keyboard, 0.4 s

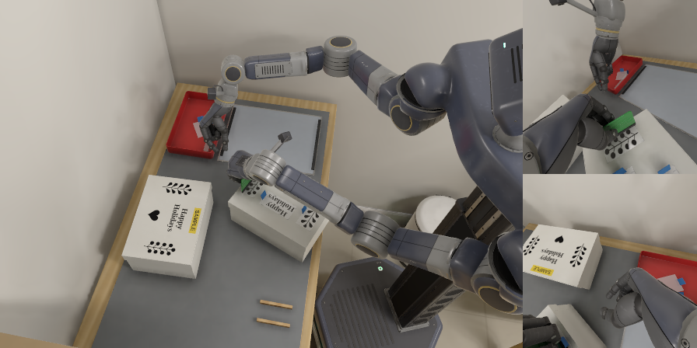R -118 1041 774, 29 74 -60, -87 46 15, 8, tips 15 31 125, 15 63 126, 7 43 74, -10 40 66, -22 40 59. L -24 1036 683, 18 97 18, 79 -3 -62, 0, tips 15 -39 124, 22 -55 125, 4 -55 125, -12 -54 121, -27 -53 109. Base. Camera 1209, 1 84 55, 100 -1 0

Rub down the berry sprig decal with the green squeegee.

L> d18 s11 x1
